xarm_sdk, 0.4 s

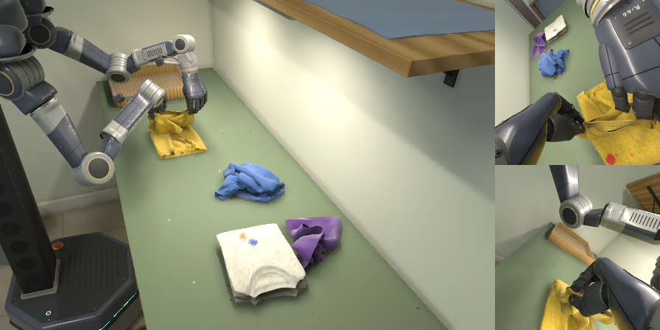R 413 77 901, 4 34 -94, 9 94 34, 0, tips 15 33 124, 22 48 125, 4 48 126, -12 47 122, -28 49 109. L 553 74 901, -6 25 -97, -20 95 26, 0, tips 15 -42 126, 21 -56 126, 4 -53 127, -12 -47 122, -28 -49 109. Base. Camera 363 -1280 1563, 25 79 -56, 96 -29 1
right.set_servo_cartesian([412.5, 77.2, 901.4, 160.0, 0.3, 174.4])
right.set_gripper_position(0)
right.move_thumb(14.9, 33.0, 124.1)
right.move_index(21.5, 47.5, 124.8)
right.move_middle(4.4, 48.1, 125.7)
right.move_ring(-12.1, 46.9, 121.7)
right.move_little(-27.6, 49.3, 109.0)
left.set_servo_cartesian([552.9, 74.0, 900.8, 165.2, -0.3, -167.8])
left.set_gripper_position(0)
left.move_thumb(15.4, -42.0, 125.5)
left.move_index(20.6, -56.0, 126.4)
left.move_middle(3.9, -52.8, 127.3)
left.move_ring(-12.2, -47.1, 121.9)
left.move_little(-27.8, -48.7, 109.1)
base.move(0.0, 0.0, 0.0)

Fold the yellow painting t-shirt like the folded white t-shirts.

right.set_servo_cartesian([415.7, 33.8, 880.1, 156.9, -0.1, 174.4])
right.move_thumb(16.8, 51.2, 118.1)
right.move_index(20.3, 38.2, 121.2)
right.move_middle(4.8, 42.1, 122.4)
right.move_ring(-12.1, 46.8, 121.7)
left.set_servo_cartesian([556.3, 29.5, 879.9, 161.6, 0.3, -166.4])
left.move_thumb(17.2, -63.3, 117.6)
left.move_index(19.8, -43.0, 121.3)
left.move_middle(4.6, -43.8, 122.9)
left.move_little(-27.7, -48.6, 109.1)
